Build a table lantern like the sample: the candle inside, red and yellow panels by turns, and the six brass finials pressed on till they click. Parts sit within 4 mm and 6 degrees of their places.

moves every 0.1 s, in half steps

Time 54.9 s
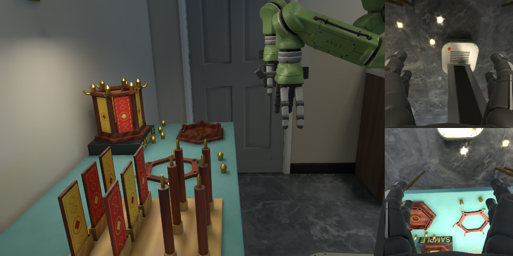C518 R566554514500600500487500401126t518426647i518574647m482574647r482426647e637519525 L560563451500600500513500599126t518574647i518426647m482426647r482574647e630522427

R502500500 L502500500
B503498501
B509493503
B519486507
B529478510
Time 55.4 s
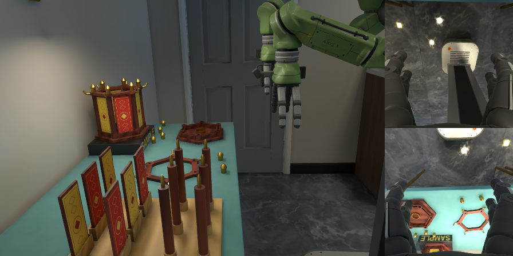C518 R563553516499600501488500401126t518426647i518574647m482574647r482426647e633519528 L557562453499600500511500599126t518574647i518426647m482426647r482574647e627522430

B539472513
B546467516
B551464518
B554461519
R502498498 B555460519
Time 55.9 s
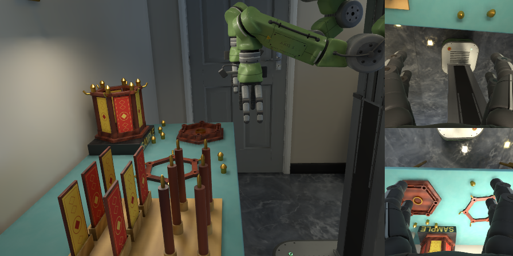C518 R536554532500600500494500400126t518426647i518574647m482574647r482426647e609519546 L534563469500600500506500600126t518574647i518426647m482426647r482574647e608522448

B556460520
B553462519
B549465517
L502498498 B543469515
B536474513
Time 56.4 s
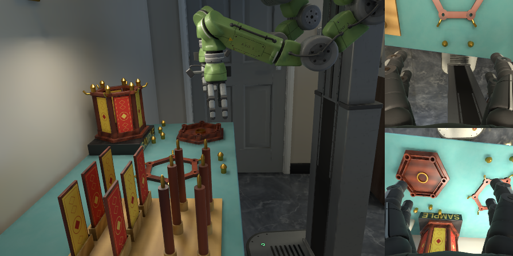C518 R508554546500600500501500400126t518426647i518574647m482574647r482426647e580519565 L511563483500600500499500600126t518574647i518426647m482426647r482574647e586522467

B528480510
B518487506
B508494503
hold
hold
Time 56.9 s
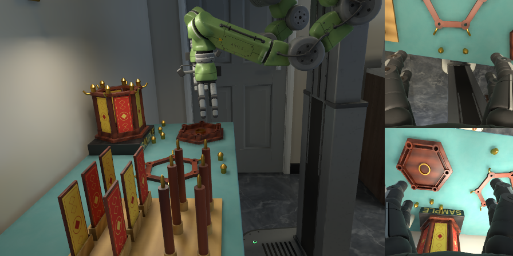C518 R502554549500600500502500400126t518426647i518574647m482574647r482426647e571519571 L506562486500600500498500600126t518574647i518426647m482426647r482574647e579522472

hold
hold
hold
hold
hold
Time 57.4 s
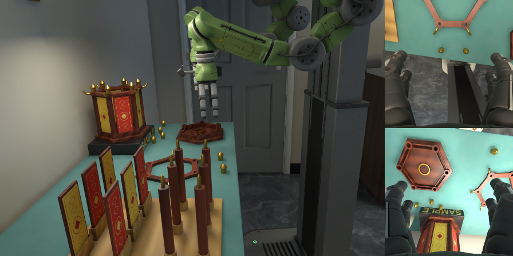C518 R502554549500600500502500400126t518426647i518574647m482574647r482426647e571519570 L506563486500600500498500600126t518574647i518426647m482426647r482574647e579522472

hold
hold
R488498493t500502500i500498500m500498500r500502500 L486498501t500498500i500502500m500502500r500498500
R468500490t500508500i500492500m500492500r500508500 L464498506t500492500i500508500m500508500r500492500
R448508491t500512500i500488500m500488500r500512500 L435500509500496500500t500488500i500512500m500512500r500488500
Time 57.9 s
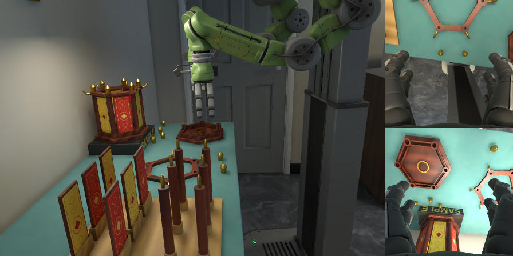C518 R498554547500600500502500400121t518431647i518568647m482568647r482432647e567519569 L501562486500600500497500600122t518569647i518431647m482431647r482569647e575522473

R442516497500500502500t500511500i500489500m500489500r500511500 L421500508500490500500t500489500i500511500m500511500r500489500
R451534513500500504500t500508499i500489499m500489499r500511499e472522495 L436496495500468500500t500491500i500511500m500511500r500489500
R466548530500500506500t500506500i500489500m500489500r500511500 L463492476500446500500t500494500i500511500m500511500r500489500
R472552537500500506500t500505500i500489500m500489500r500511500e494528506 L492490466500434500500t500496500i500511500m500511500r500489500
R468548534500500506500t500506500i500488500m500488500r500512500 L508488460500430500500t500495500i500511500m500511500r500489500
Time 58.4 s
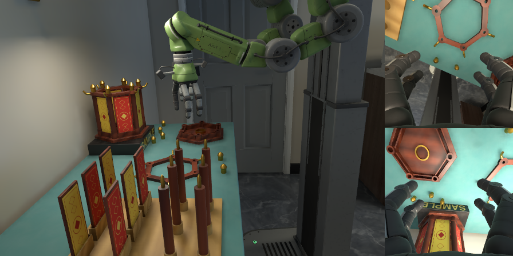C518 R486565553498600500503500400091t518444647i518551647m482551647r482449647e560524568 L490561482501600500459500591092t518556647i518448647m482448647r482552647e562522474

R462550530500500506500t500507500i500489500m500489500r500511500 L512490461500428500500t500493500i500511500m500511500r500489500
R458554530500500506500t500508500i500489500m500489500r500511500e488518501 L506492460502426500500t500492500i500511500m500511500r500489500e504496492
R458556532500498506500t500509500i500488500m500488500r500512500 L500492460502428500500t500492500i500512500m500512500r500488500
R460554534500500506500t500509500i500488500m500488500r500512500 L500492460500428498500t500491500i500512500m500512500r500488500
R462554534500500508500t500509500i500488500m500488500r500512500 L500494462500428498500t500491500i500512500m500512500r500488500
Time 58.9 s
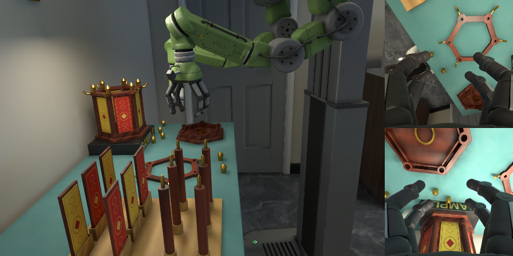C518 R475579561494600499503500400062t518457647i518534647m482534647r482466647e555529569 L491559471501600502412500547063t518544647i518465647m482465647r482535647e563522473

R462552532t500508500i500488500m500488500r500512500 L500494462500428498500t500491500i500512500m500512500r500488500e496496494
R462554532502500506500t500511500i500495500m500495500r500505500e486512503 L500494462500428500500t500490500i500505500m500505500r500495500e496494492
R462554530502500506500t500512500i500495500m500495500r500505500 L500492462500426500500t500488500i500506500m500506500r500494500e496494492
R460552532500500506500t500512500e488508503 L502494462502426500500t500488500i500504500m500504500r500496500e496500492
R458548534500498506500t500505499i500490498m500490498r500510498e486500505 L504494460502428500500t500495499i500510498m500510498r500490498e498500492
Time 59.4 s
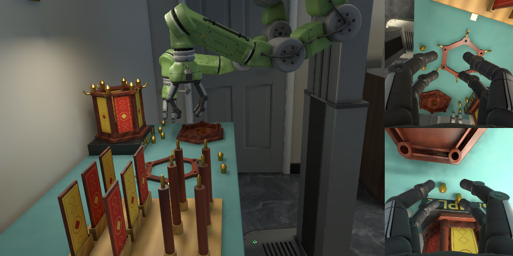C518 R465593569489599499503500400036t518473647i518525647m482525647r482475647e549533571 L490558461499600504402500482037t518528647i518475647m482475647r482525647e562522471

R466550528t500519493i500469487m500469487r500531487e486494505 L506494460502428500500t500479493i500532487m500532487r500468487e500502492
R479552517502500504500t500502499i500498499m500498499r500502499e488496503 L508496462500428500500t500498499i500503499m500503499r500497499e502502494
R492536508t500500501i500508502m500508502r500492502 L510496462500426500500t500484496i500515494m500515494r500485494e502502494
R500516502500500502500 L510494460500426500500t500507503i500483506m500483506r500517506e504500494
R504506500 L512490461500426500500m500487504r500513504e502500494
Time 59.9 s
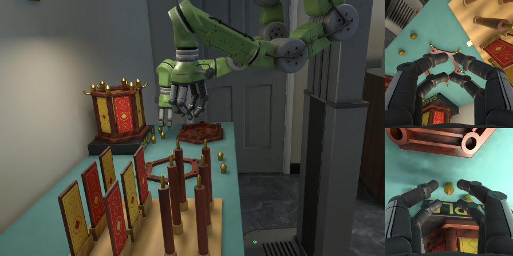C518 R460602572488599500504500400029t518477646i518522646m482522646r482478646e545532572 L492557451496600504433500426014t518517645i518488644m482487644r482513644e563522469

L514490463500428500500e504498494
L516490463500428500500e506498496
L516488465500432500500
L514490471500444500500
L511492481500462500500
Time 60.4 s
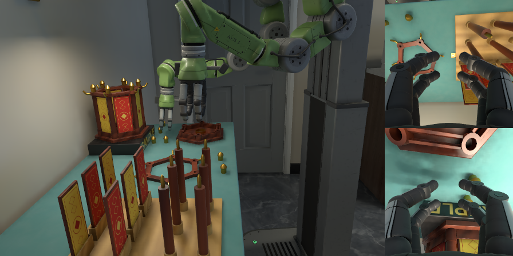C518 R460602572487599500504500400031t518476646i518524646m482524646r482477646e545532572 L495554442494600501484500401030t518524646i518477647m482477647r482523647e564522468

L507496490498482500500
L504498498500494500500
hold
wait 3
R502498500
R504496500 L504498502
